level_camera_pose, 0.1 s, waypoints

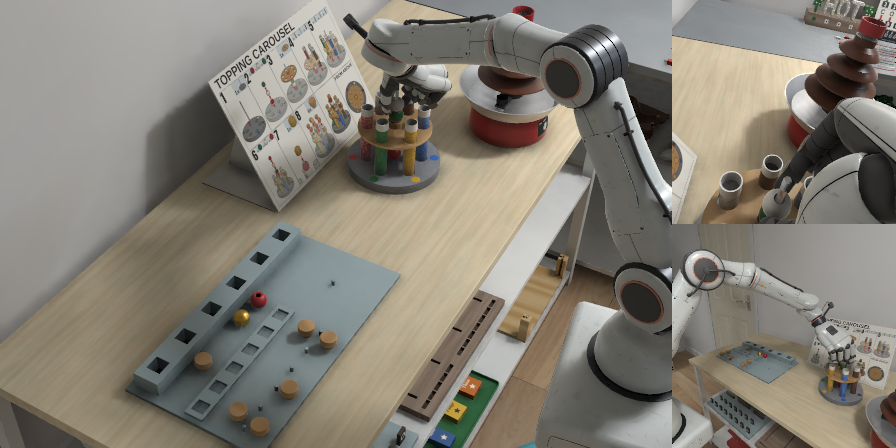R 132 1125 1677, -22 94 27, 77 0 63, 15, tips 22 41 176, 22 90 178, 10 64 89, -15 61 79, -31 59 72. Base. Camera 1290, 0 66 76, 100 0 0
R533781669478594527577500563015t500500500i500500500m500500500r500500500l500500500 B500500500

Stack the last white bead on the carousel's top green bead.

R533781669478594528577499564022t500496500i500506500m500500504r500500504l500499503
